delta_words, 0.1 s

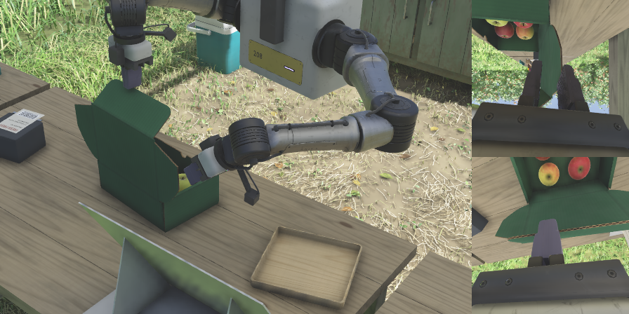R -226 735 1478, 0 100 0, 70 0 -71, 0. L -69 839 1261, -61 69 40, -65 -15 -74, 24. Base. Camera 1846, 1 54 84, 100 -1 0

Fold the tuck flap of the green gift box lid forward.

R right 10 down 36 away 10 tipaway 0 open 1 L right 1 up 1 B500500500
